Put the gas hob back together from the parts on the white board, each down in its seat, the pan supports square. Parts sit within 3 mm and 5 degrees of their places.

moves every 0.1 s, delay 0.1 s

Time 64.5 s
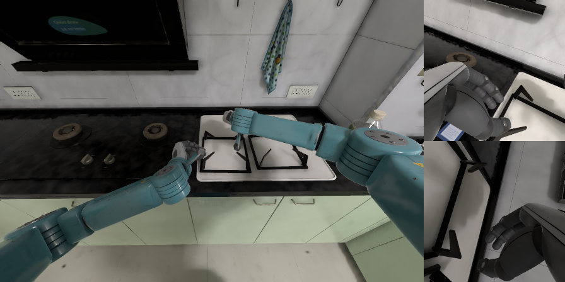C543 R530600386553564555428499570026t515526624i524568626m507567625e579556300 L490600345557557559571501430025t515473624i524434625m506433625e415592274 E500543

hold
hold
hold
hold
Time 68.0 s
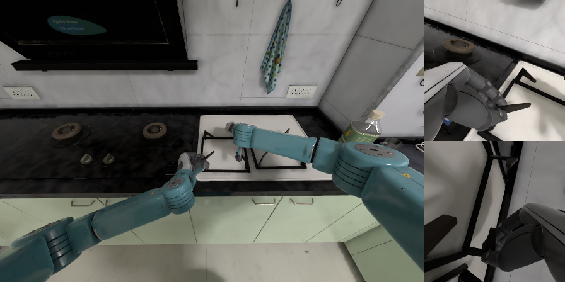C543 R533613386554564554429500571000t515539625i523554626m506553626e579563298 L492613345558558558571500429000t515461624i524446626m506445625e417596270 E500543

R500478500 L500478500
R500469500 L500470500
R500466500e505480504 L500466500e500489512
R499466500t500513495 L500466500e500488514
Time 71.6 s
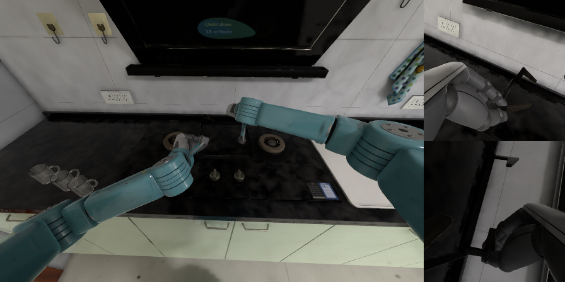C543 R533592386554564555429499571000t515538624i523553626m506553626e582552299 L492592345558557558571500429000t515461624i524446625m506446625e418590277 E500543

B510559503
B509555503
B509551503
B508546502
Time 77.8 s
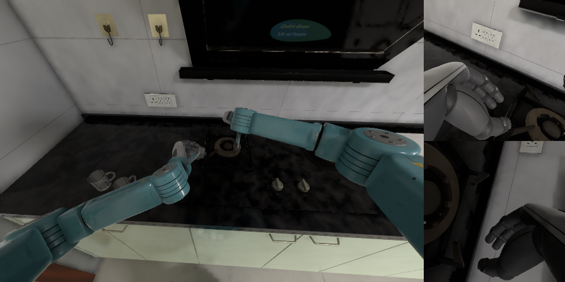C543 R530600386554565554429500571025t515527625i524567625m506567626e578556300 L490600345558557558571500430025t515473624i524433625m506433625e415592274 E500543

R500500501 B496475499
B496470499
B496466500
B495462500
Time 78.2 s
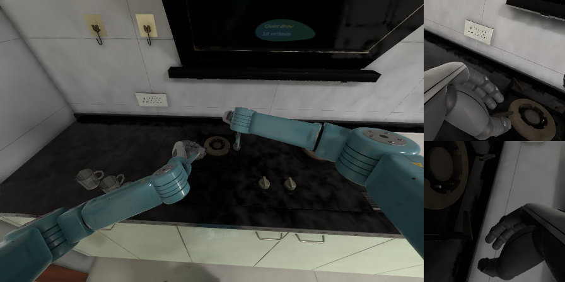C543 R530600386554565554429500571025t515527625i524567625m506567626e578556300 L490600345558557558571500430025t515473624i524433625m506433625e415592274 E500543

B494458499
B493454499
B493451499
B493448499
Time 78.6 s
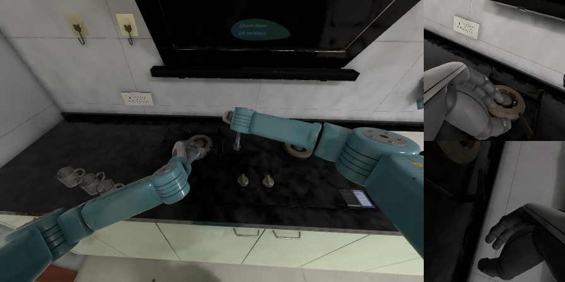C543 R530600386554565554429500571025t515527625i524567625m506567626e578556300 L490600345558557558571500430025t515473624i524433625m506433625e415592274 E500543

B492444499
B492441498
B492439498
B491437499
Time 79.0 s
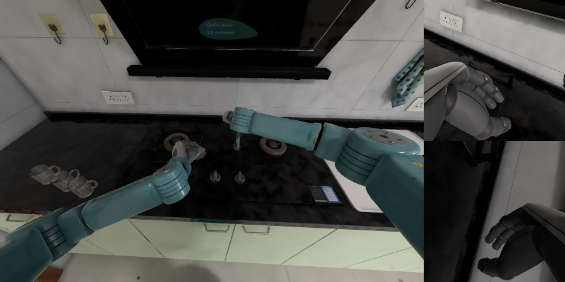C543 R530600386554565554429500571025t515527625i524567625m506567626e578556300 L490600345557557558571500430025t515473624i524433625m506433625e415592274 E500543

B491434499
B491433499
B490431498
B490430498
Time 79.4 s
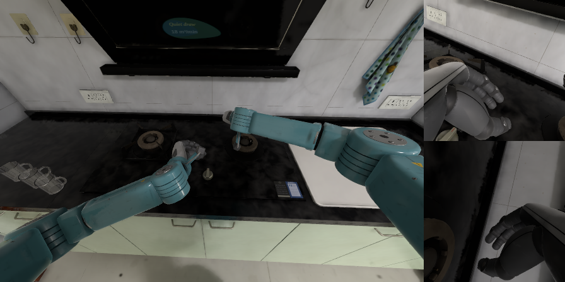C543 R530600386554565554429500571025t515527625i524567625m506567626e578556299 L490600345557557558571500430025t515473624i524433625m506433625e415592274 E500543

B490429499
B490429499
B490428498
B490428498
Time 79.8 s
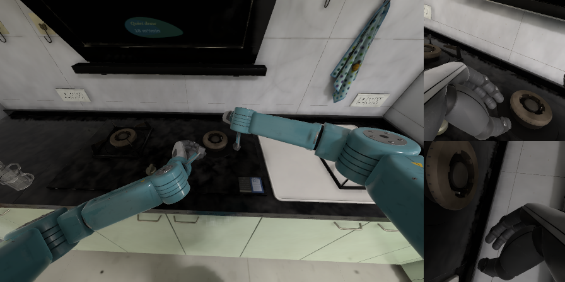C543 R530600386554565554429500571025t515527625i524567625m506567626e574556300 L490600345557557558571500430025t515473624i524433625m506433625e411592274 E500543

B490429499
B491430499
B491430499
B490431498
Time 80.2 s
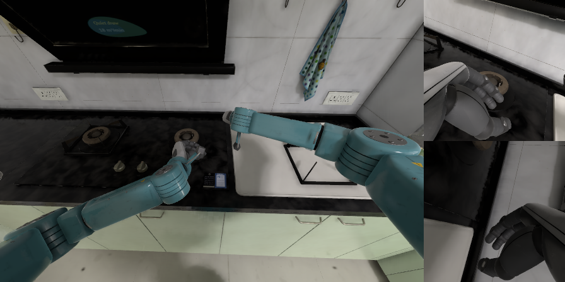C543 R530600386554565554429500571025t515527625i524567625m506567626e574556300 L490600345557557558571500430025t515473624i524433625m506433625e411592274 E500543

B490433498
B491435499
B492438499
B492440499
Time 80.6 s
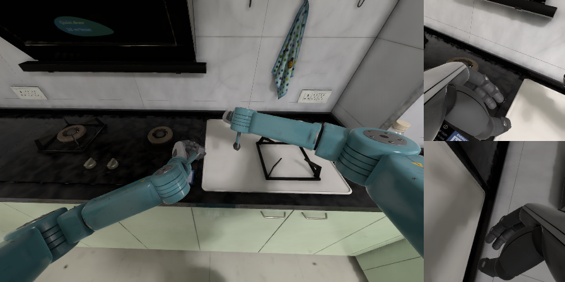C543 R530600386554565554429500571025t515527625i524567625m506567626e575556300 L490600345557557558571500430025t515473624i524433625m506433625e411592274 E500543

B492442499
B492445499
B493449499
B493452499
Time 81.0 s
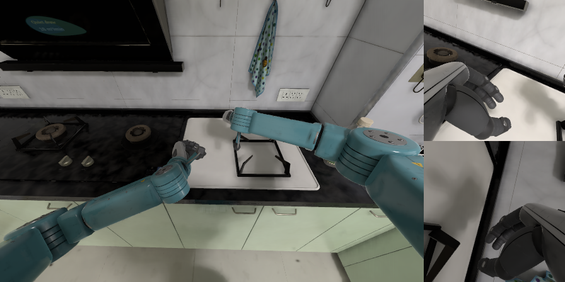C543 R530600386554565554429500571025t515527625i524567625m506567626e578556300 L490600345557557558571500430025t515473624i524433625m506433625e415592274 E500543

B494455499
B494459499
B495464499
B496468499
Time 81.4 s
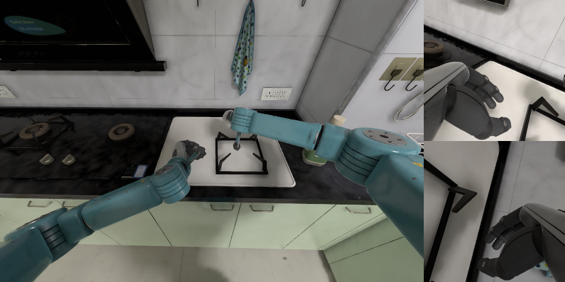C543 R530600386554565554429500571025t515527625i524567625m506567626e578556300 L490600345557557558571500430025t515473624i524433625m506433625e415592274 E500543

B496472499
B497476500
B497480500
B498485500
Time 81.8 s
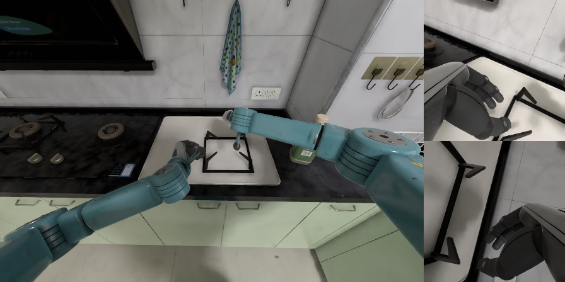C543 R530600386554565554429500571025t515527625i524567625m506567626e577556300 L490600345557557558571500430025t515473624i524433625m506433625e414592274 E500543

B499490499
B499495500
hold
hold
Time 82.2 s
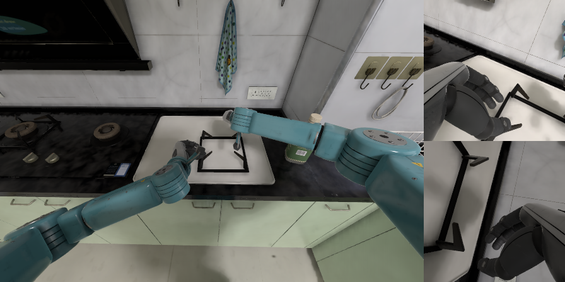C543 R530600386554565554429500571025t515527625i524567625m506567626e578556300 L490600345557557558571500430025t515473624i524433625m506433625e415592274 E500543

hold
hold
hold
hold
R503511500 L503511500
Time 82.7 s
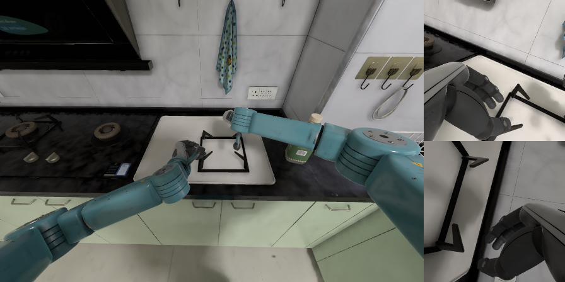C543 R530600386554565554429500571025t515527625i524567625m506567626e578556300 L490600345557557558571500430025t515473624i524433625m506433625e415592274 E500543

R505521500 L505521500
R505525500 L505524500
R502522500 L502522500
R500519500500499500500 L501519499e500504495
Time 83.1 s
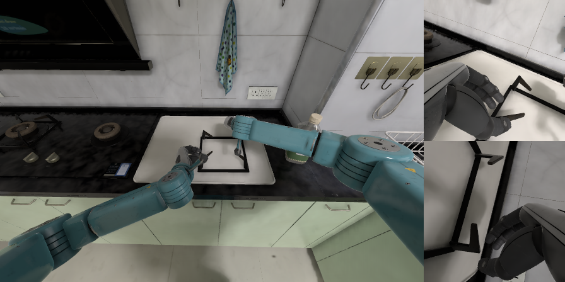C543 R532609386554565554429500571025t515527625i524567625m506567626e578561298 L491609345557557558571500430025t515473624i524433625m506433625e416596271 E500543

R500515500 L500515500e499502497
R501509500 L500509500e499501498
hold
L500500500
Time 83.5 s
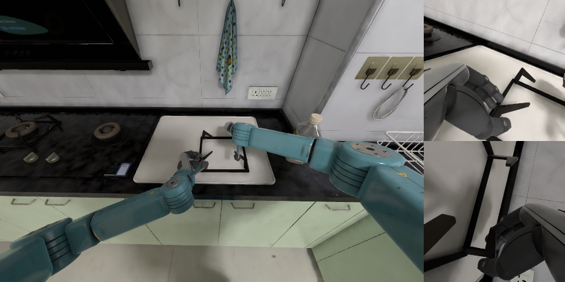C543 R532613386554565554429500570025t515527625i524567625m506567626e577563298 L492613345558557558571500430025t515473624i524433625m506433625e416596270 E500543

hold
Rt500504500i500497500m500496500 Lt500497500i500503500m500502500
Rt500506500i500495500m500494500 Lt500495500i500505500m500504500
Ri500495500 Lt500495500i500505500
Rt500505500i500495500m500494499 Lt500495500i500505500m500504500
Rt500505500i500495500m500494500 Lt500496500i500505500m500504500
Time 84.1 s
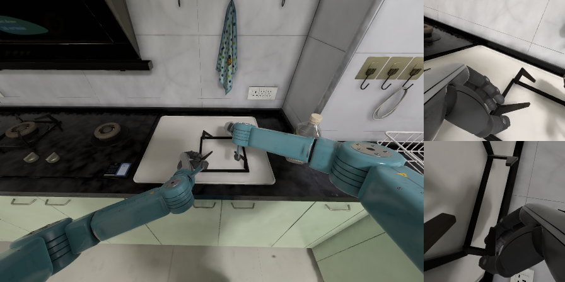C543 R532613386554565554429500570015t515532625i524562625m506562626e577563298 L492613345557557558571500430017t515469624i524438625m506436625e416596270 E500543

Rt500505500i500495500m500494500 Lt500496500i500505500m500504500
Rt500505500i500495500m500495500 Lt500496500i500506500m500504500
Rt500505500i500494500m500494500 Lt500495500i500506500m500504500
Rt500505500i500494500m500495500 Lt500495500i500506500m500504500
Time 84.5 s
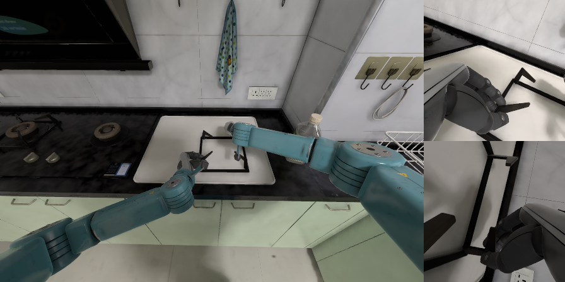C543 R532613386554565554429500570003t515537625i524557626m506555626e577563298 L492613345557557558571500430007t515464624i524444626m506441625e416596270 E500543

Rt500500499i500494499m500499499 Lt500495500i500501499m500504500
Rt500506498i499498499m500497498 Lt500500499m500505500
Rt501511496i499497498m499495497 Lt500500499m500505500
Rt502516495i498496498m499494497 Lt500495499i499503500m500500499
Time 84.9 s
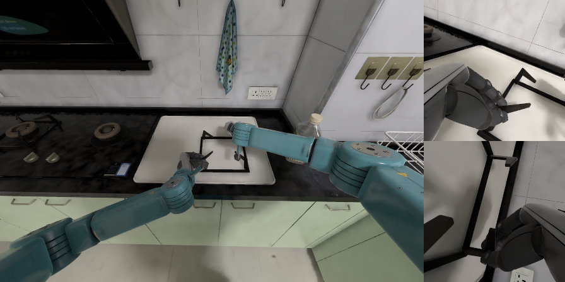C543 R532613386554565554429500570001t515537625i524553626m507554626e577563298 L492613345557557558571500430002t515462625i524445626m506445625e416596270 E500543

Rt502514495 Lt500489497i499505499m500501498
Rt502514495m500493497 Lt501484495i499507498m500503497
Ri499494498 Lt501485495i499508497m500505497
Li498508497
Lm499505498
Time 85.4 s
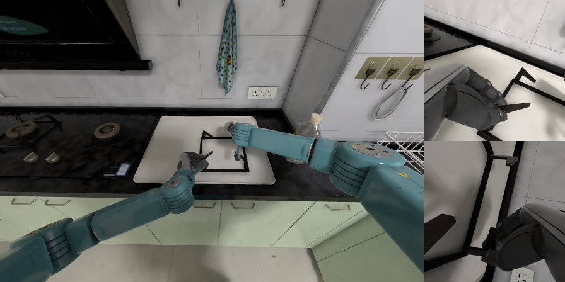C543 R532613386554565554429500570000t515539624i524554626m507554626e577563298 L492613345557557558571500430000t515460624i524446626m507445624e416596270 E500543

R499499500 L500499500
R499492500 L500492500
R500484500 L500484500
R500473500 L500473500
R499466499 L500467500e500490511
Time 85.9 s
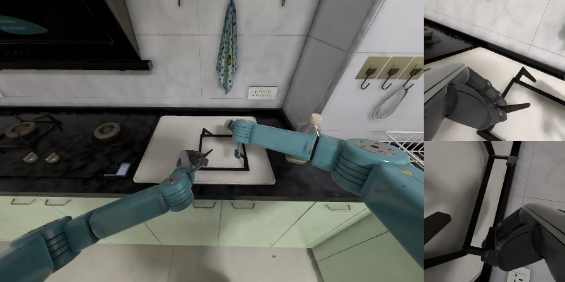C543 R532607386553565554429500570000t516539624i524554626m507554626e578560298 L491607345557558558571500430000t515460624i524446626m506445625e416595271 E500543

R500465499 L500465500e500489513
R500469499 L500468500e502490512
R499475500 L500475500e503493509
R499480500 L500481500e502494507
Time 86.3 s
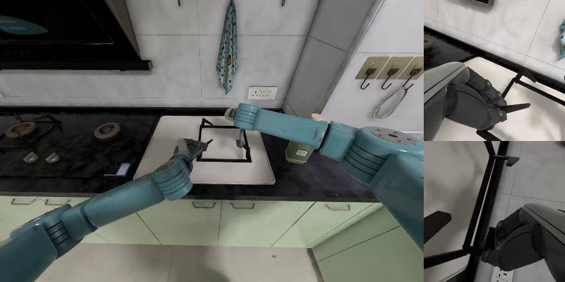C543 R532594386553565554429500570000t516539624i524554626m507554626e581553299 L491594345557557558571500430000t515460624i524446626m506445625e417591276 E500543

R499489499 L500490499
hold
L501499500t503487496
hold
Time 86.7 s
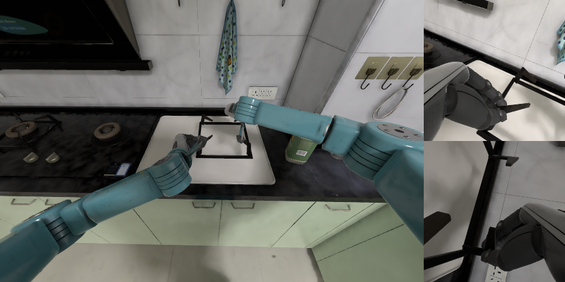C543 R532592386554565554429500570000t516539624i524554626m507554626e581552300 L491592345557557558571500430000t515460624i524446626m506445625e417590277 E500543

L500499500
B501504500
B502510500
B503518499
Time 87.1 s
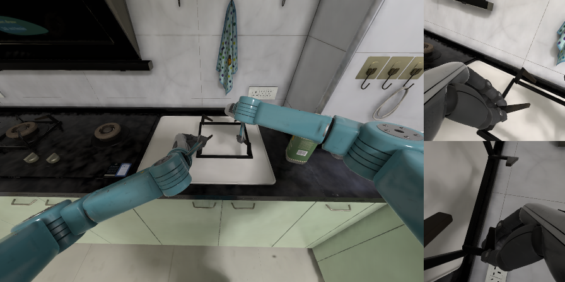C543 R532592386553565554429500570000t516539624i524554626m507554626e581552300 L491592345557557558571500430000t515460625i524446626m506445625e417590277 E500543

B505525499
B506532499
B507538499
B508543499
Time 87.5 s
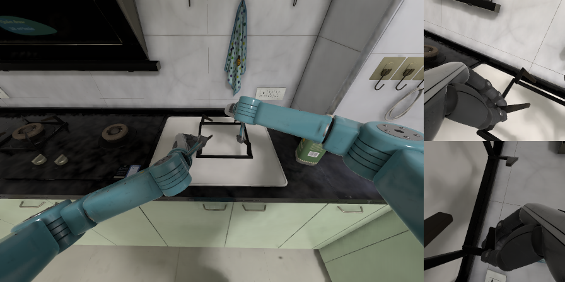C543 R532592386553565554429500570000t516539624i524554626m507554626e583552299 L491592345557557558571500430000t515460625i524446626m506445625e419590277 E500543

B509549498
B511554498
B512558498
R499499500 B512561498
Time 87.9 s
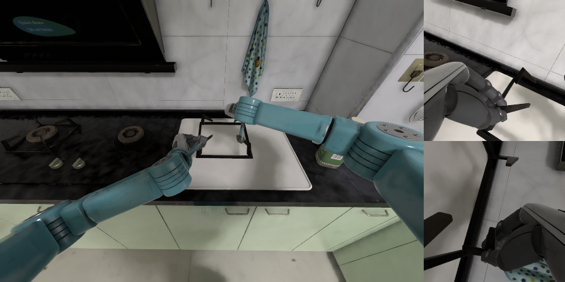C543 R532592386553565554429500570000t516539624i524554626m507554626e581552300 L491592345557557558571500430000t515460625i524446626m506445625e417590277 E500543

B512564498
B512566498
B513567498
B513568498
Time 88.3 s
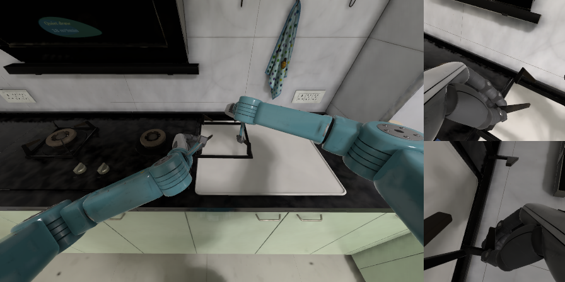C543 R532592386553565554429500570000t516539624i524554626m507554626e581552300 L491592345557557558571500430000t515460625i524446626m506445625e417590277 E500543

B513568497
B513567497
Li498509497 B512565498
Rt500513496i498495498m499493496 B512562498
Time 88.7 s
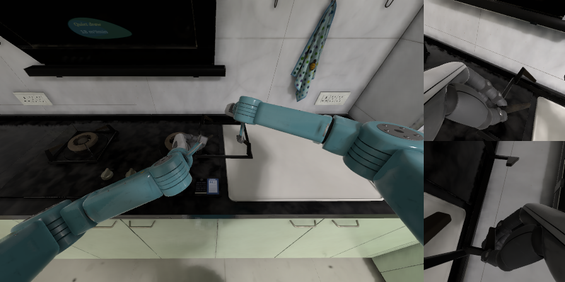C543 R532592386554565554429500570000t516539624i524554626m507554626e581552299 L491592345557557558571500430000t515460625i524446626m506445625e417590277 E500543

B512559498
B511555498
B509551499
B508546499
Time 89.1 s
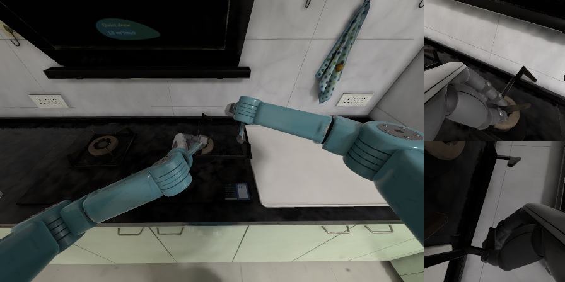C543 R532592386554565554429500570000t516539625i524554626m507553626e581552299 L491592345557557558571500430000t515460625i524446626m506445625e417590277 E500543

B508540499
B507534498
B505528499
B504521499
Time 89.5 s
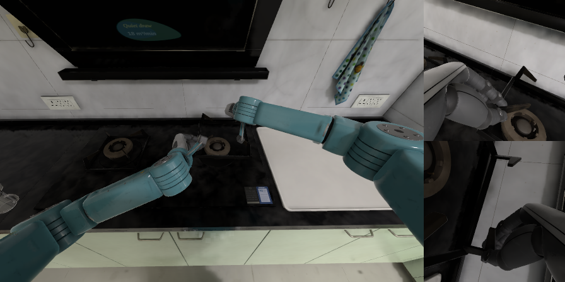C543 R532592386554565554429500570000t516539625i524554626m507553626e583552299 L491592345558557558571500430000t515460625i524446626m506445625e419590276 E500543

B503514500
B501507500
hold
hold
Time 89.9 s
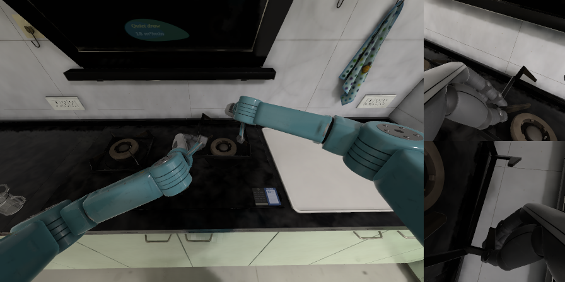C543 R532592386554565554429500570000t516539625i524554626m507553626e581552299 L491592345558557558571500430000t515460625i524446626m506445625e417590277 E500543

hold
hold
hold
hold
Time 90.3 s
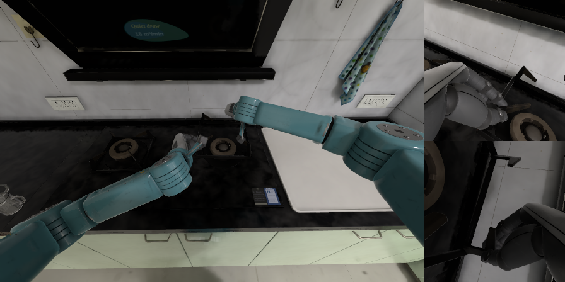C543 R532592386554565554429500570000t516539625i524554626m507554626e581552300 L491592345557557558571500430000t515461625i524446626m506445625e417590277 E500543

R500501499 L500501499
R500512500 L500512500
R501524500 L501524501
R502532500 L501532501
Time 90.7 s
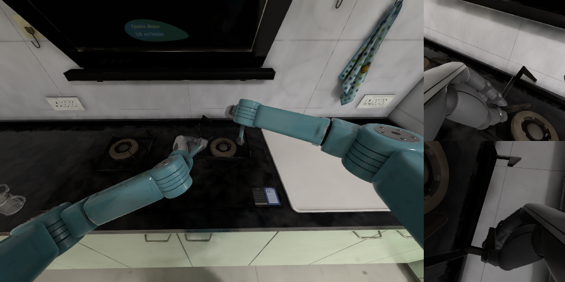C543 R532596386553565554429500570000t516539625i524554626m507554626e581553300 L491596345557557558571500430000t515461625i524446626m506445625e417591276 E500543

R502533500 L501534500500501500500e498508490
R501528500500501500500 L501528500t504487495i498509496m500504498e498505493
R500521500 L500520500e499504494
R500514499 L500515500e500504495
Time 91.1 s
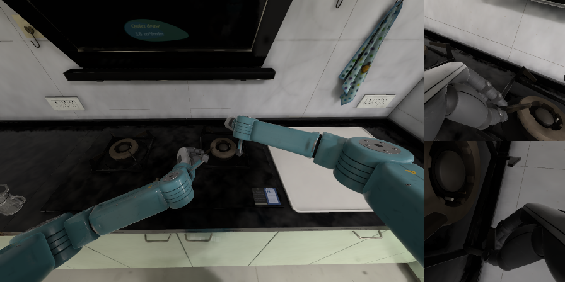C543 R533609387554565554429500571000t516539625i524554626m507554626e579560298 L492608346558557558571500429000t515461625i524447626m506445625e417594272 E500543

R500511499 L500511499e500503496
L500505499e500501498
R500501499
R500501499
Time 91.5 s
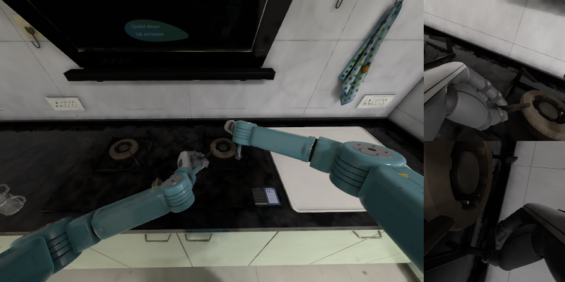C543 R533613387554565554429500571000t515539625i523554625m507554626e577563298 L492613346558557558571500429000t516461625i524446626m506445625e417596270 E500543

L500501500
R500501500t501510497i500497499m499494498 Lt502490497i498507497m500503499
Rt500503499i500499499m500498499 Lt501497499i499502499m500501500
Rt500499500i500501500m500501500 L500501500t500501500i500499500m500499500
Rt500499500i499501500m500501500 Lt500501500i500499500m500499500
Rt500498500i500502500m500502500 Lt500502500i500498500m500498500
Rt500498500i500503500m500503500 Lt500502500i500498500m500497500
Rt501495499i500506500m500506499 Lt500506500i500494500m500494500
